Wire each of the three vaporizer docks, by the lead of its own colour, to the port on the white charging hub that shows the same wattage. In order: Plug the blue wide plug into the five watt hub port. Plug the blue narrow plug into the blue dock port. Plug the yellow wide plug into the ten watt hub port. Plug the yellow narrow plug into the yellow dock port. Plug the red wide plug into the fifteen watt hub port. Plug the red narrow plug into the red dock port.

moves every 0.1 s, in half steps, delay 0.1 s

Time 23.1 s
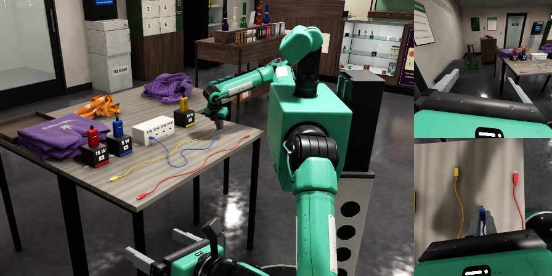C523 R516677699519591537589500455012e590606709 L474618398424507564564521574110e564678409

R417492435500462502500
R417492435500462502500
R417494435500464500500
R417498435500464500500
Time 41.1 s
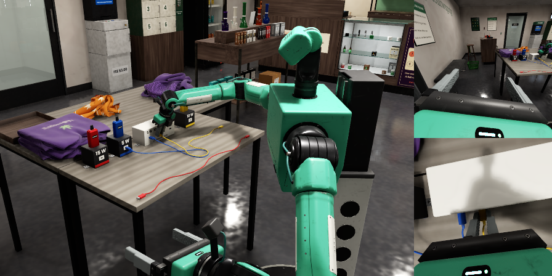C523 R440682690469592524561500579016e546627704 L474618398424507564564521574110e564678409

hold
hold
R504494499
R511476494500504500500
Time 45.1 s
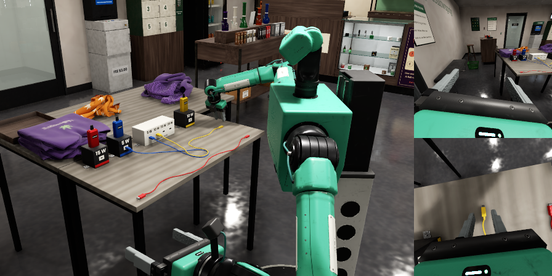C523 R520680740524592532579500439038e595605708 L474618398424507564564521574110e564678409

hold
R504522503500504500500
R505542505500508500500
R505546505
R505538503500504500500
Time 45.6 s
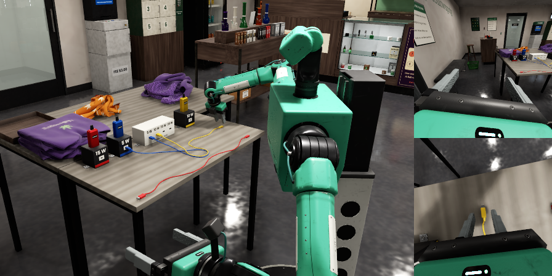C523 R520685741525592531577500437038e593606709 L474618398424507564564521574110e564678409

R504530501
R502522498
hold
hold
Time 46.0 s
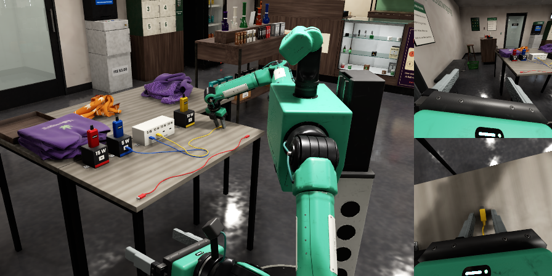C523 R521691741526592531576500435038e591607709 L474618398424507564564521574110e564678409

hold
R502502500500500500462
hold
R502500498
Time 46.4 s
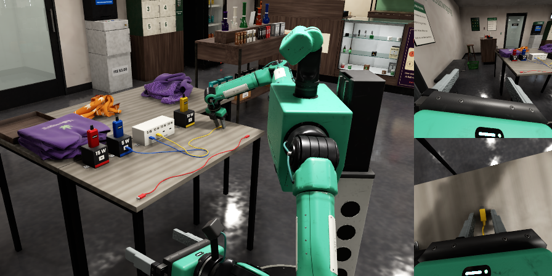C523 R520691741526592531576501435027e591607709 L474618398424507564564521574110e564678409

R502498500
R502484500498494500500
R502470500498486500500
R500462500500474500500
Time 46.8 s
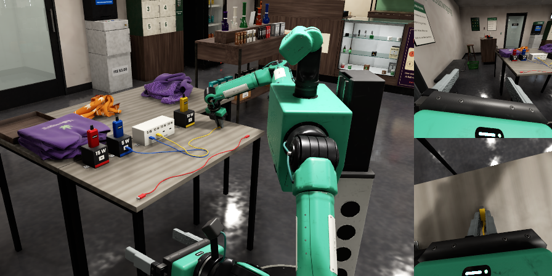C523 R520690741525592531577500436012e591607709 L474618398424507564564521574110e564678409

R498462500500466500500
R496464499500464500500
R495468497500464500500
R489472494500462500500
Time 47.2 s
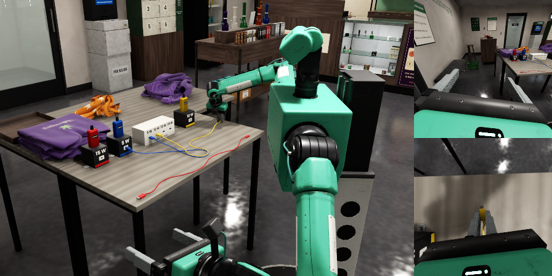C523 R520683741518592536589500455012e597603708 L474618398424507564564521574110e564678409

R486474489500462500500e519496496
R485476485500462500500e519498496
R484480480500462502500
R480484480498462502500
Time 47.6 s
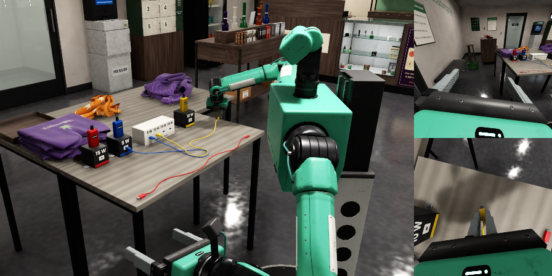C523 R517677739508591540598500482012e601602707 L474618398424507564564521574110e564678409

R478488479498462500500
R478496479500462500500
R478502479500464500500
R478506479500462500500
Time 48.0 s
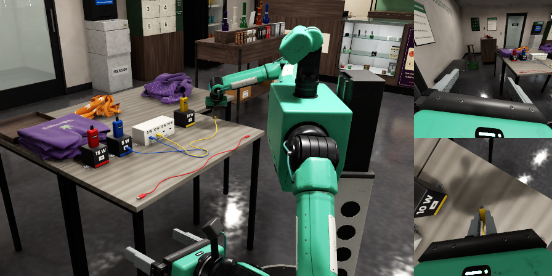C523 R512675735496592540599500510012e603600706 L474618398424507564564521574110e564678409

R475510481500462502500
R477516483500462502500
R477518483498464500500
R476518485498462500500
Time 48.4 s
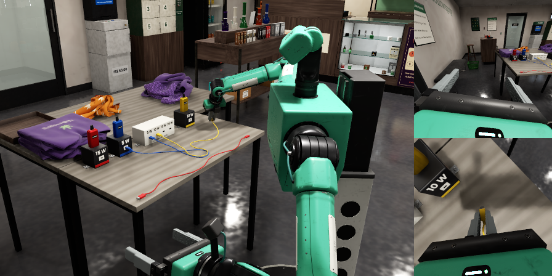C523 R506677731485591538593500538012e603600706 L474618398424507564564521574110e564678409

R475516491500462502500e498508502
R474512499500462502500e493512503
R475510505500464500500
R476508509500468500500
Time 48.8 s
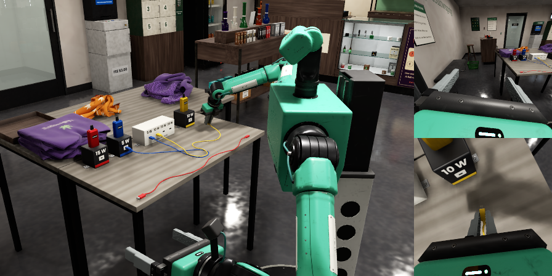C523 R501681729475592531578500562012e602602706 L474618398424507564564521574110e564678409

R477504512500472502500
R479502514500478502500
R478500516500486500500
R478500516
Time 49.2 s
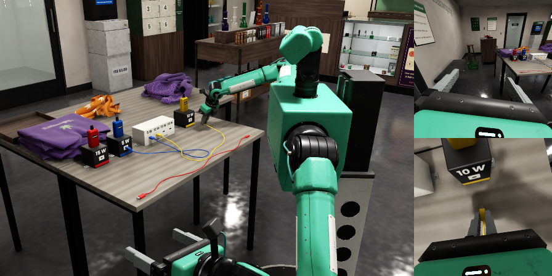C523 R495683731469592525564500577012e599603707 L474618398424507564564521574110e564678409

R481498513500498500500
R490498508
hold
hold
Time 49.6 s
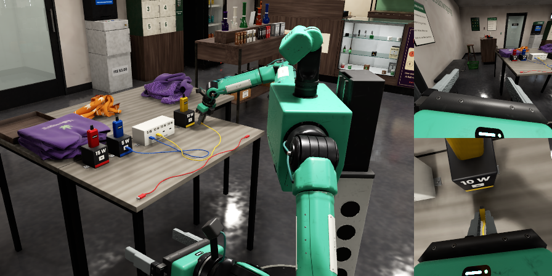C523 R491683734469592524561500579012e596604708 L474618398424507564564521574110e564678409

hold
R485496511
R467494524
R462496527
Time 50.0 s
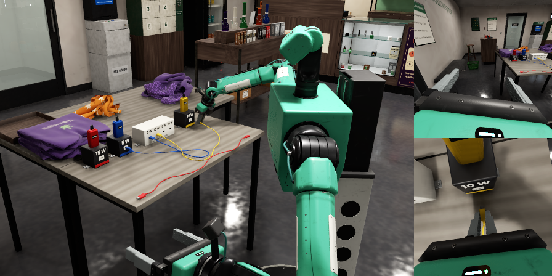C523 R489682736468592524561500579012e595605708 L474618398424507564564521574110e564678409

R469496524
R478494518
R483496513
R488498510
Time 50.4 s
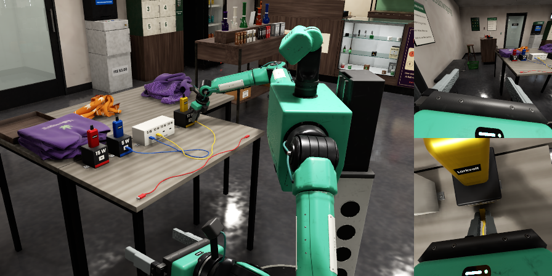C523 R483682741469592524561500579012e588608709 L474618398424507564564521574110e564678409

R490498510
R488498510
R485498513
R485498511
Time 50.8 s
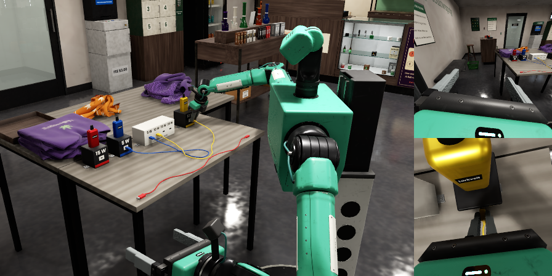C523 R481682742470592524561500579012e586610710 L474618398424507564564521574110e564678409

hold
hold
R500498502
R505498497
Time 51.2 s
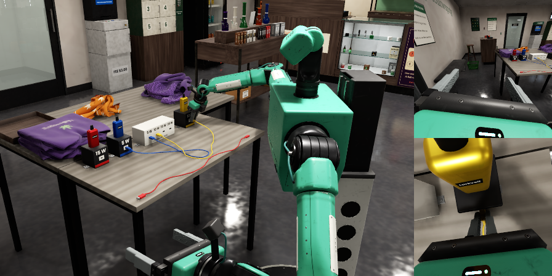C523 R481682742470592524561500579012e585610710 L474618398424507564564521574110e564678409

R505498497
hold
R503498496
hold
R503498496500500500526
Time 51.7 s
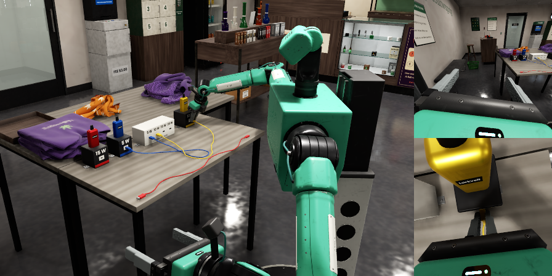C523 R481682742468592525561500579012e586609710 L474618398424507564564521574110e564678409

hold
hold
hold
R504494499
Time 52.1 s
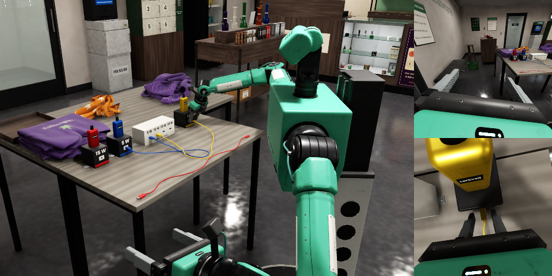C523 R481682742468592525561500579038e586609710 L474618398424507564564521574110e564678409

R512474492500498500500
R520452482500494500500
R522432462500486500500
R518428442500476500500
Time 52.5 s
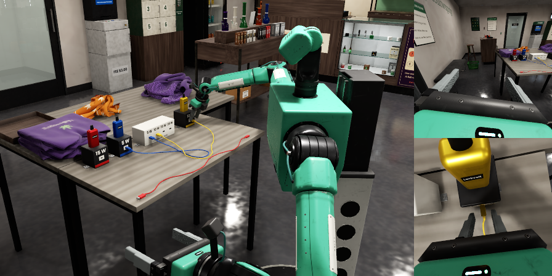C523 R483677740468592524560500580038e590608709 L474618398424507564564521574110e564678409

R502444419500472500500e521494496
R485468401498472500500e502510500
R473482391498472500500
R471488390498474500500
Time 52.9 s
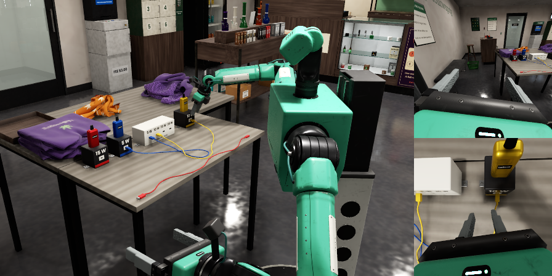C523 R483666724464592518544499590038e595606708 L474618398424507564564521574110e564678409

R471490390500476500500
R471490390500474500500
R471488390498474500500
R471490390498474500500
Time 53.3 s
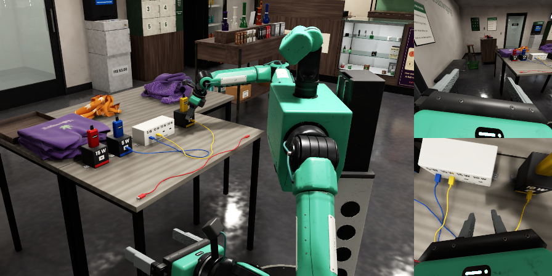C523 R477663700462592511526499597038e589608709 L474618398424507564564521574110e564678409

R471494390500474500500
R471496390500474500500
R471498390498474500500
R471502388498474500500
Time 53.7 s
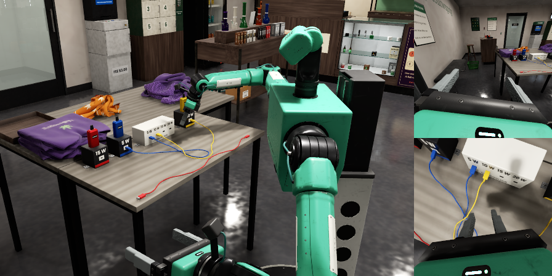C523 R470662677461592504507499600038e577613710 L474618398424507564564521574110e564678409

R473504391500474500500
R473506389500474502500
R473508391500474502500e412526480
R472510393498476500500
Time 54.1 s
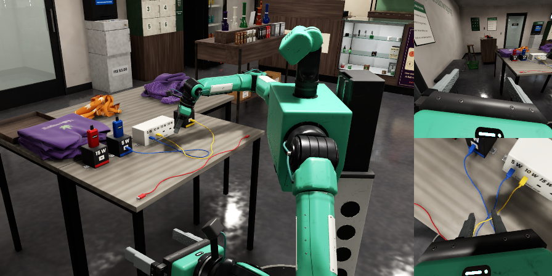C523 R463663653461592496488499599038e561620708 L474618398424507564564521574110e564678409

R472510393500476500500
R475514391500474500500
R475516391500474500500
R474516393500474500500
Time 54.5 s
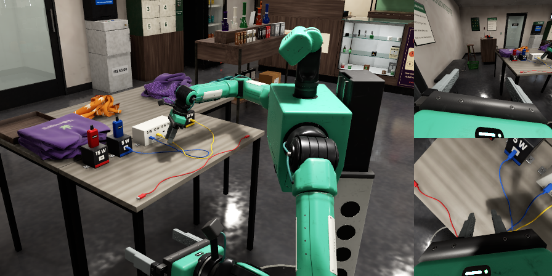C523 R457666630463592489470499595038e541626702 L474618398424507564564521574110e564678409

R474516393498474500500e414524448
R474516393498474500500e417520445
R474518395500474502500
R474520393500474502500
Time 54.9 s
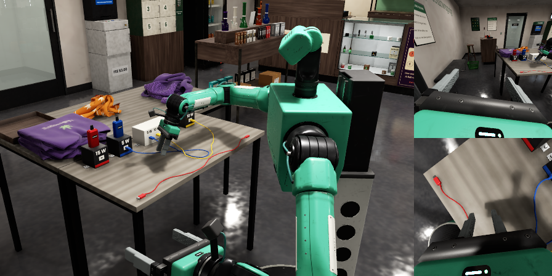C523 R451670606466592481452500588038e523631691 L474618398424507564564521574110e564678409

R474520393500474500500
R476520395500476500500
R476520397498476502500
R478520404498476502500
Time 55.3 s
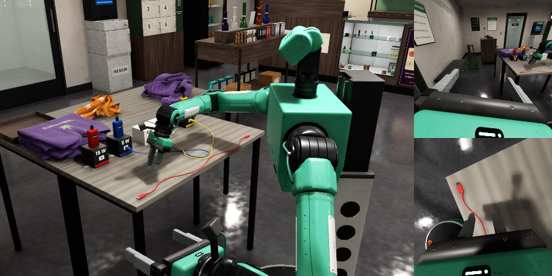C523 R445675583470592476436500577038e506637676 L474618398424507564564521574110e564678409

R480518415500478500500
R484514427500482500500e461504441
R489510445500488502500
R493508464500492502500
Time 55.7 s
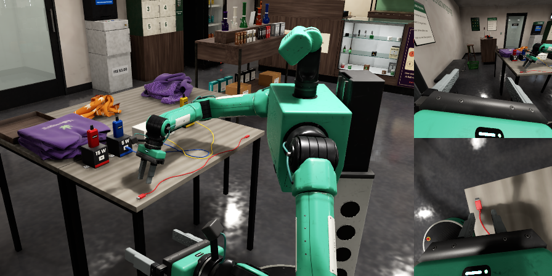C523 R440679564475592471425500566038e496639662 L474619398424507564564521574110e564678409

R497502483
R501500496498498500500
hold
hold
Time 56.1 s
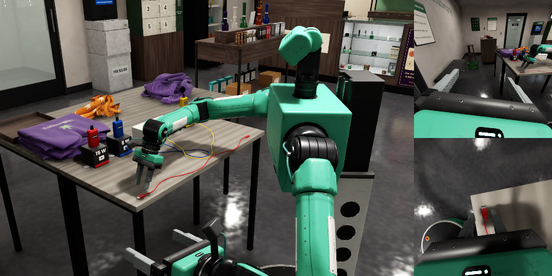C523 R439680559476592470422500563038e494640657 L474618398424507564564521574110e564678409

hold
R502498502
R501498504
hold
R503498505
hold
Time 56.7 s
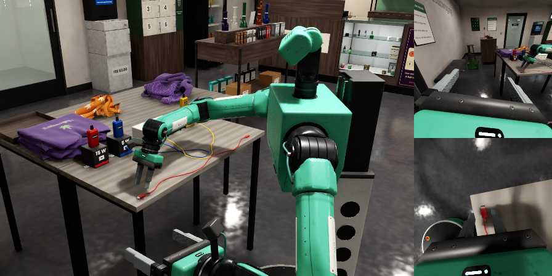C523 R439681559476592469422500563038e494640658 L474618398424507564564521574110e564678409

hold
hold
R502520500500498500500
R500542500500494500500
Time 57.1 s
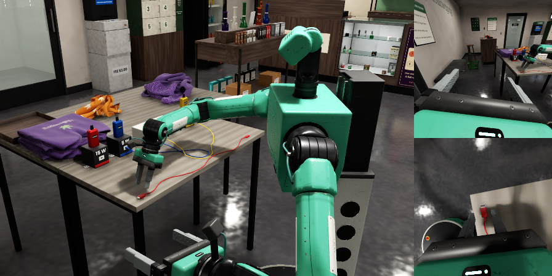C523 R439681559476592469422500562038e494640658 L474618398424507564564521574110e564678409

R500546500
R500536500500496502500
R504526501
R504518503
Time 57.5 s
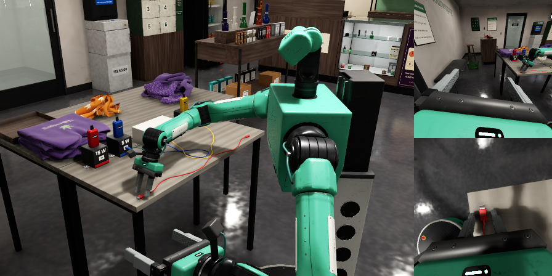C523 R438690559477592469420500559038e495644658 L474618398424507564564521574110e564678409

R502510502
hold
hold
R502502502500500500462
hold
